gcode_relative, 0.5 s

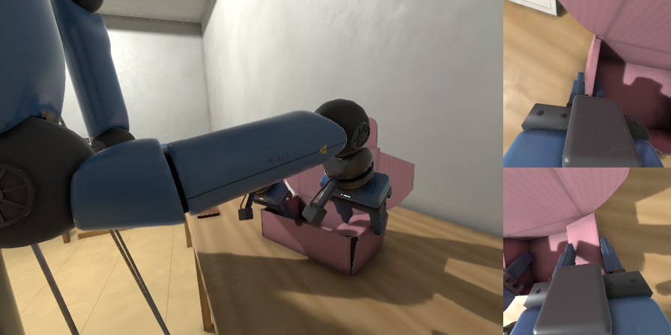R 530 -160 75, 54 25 -80, 28 -95 -11, 50. L 478 33 25, 55 17 -82, 30 -96 0, 14. Base. Camera 178 -442 264, 41 90 -18, 90 -42 -7

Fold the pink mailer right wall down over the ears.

T1 G91 G1 X7.0 Y0.9 Z-31.8 A-0.7 B-0.2 C-0.1 S28.8
T2 G91 G1 X0.0 Y0.0 Z0.0 A0.0 B0.0 C0.0 S12.5
